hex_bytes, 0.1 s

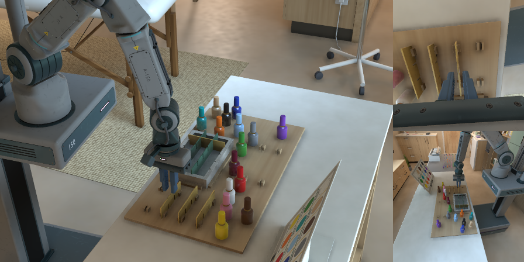R -95 969 1173, 0 100 0, -91 0 41, 14. Base. Camera 1043, -1 56 83, 100 3 0

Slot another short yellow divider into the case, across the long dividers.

7FA7FF832800800800DEC800800800
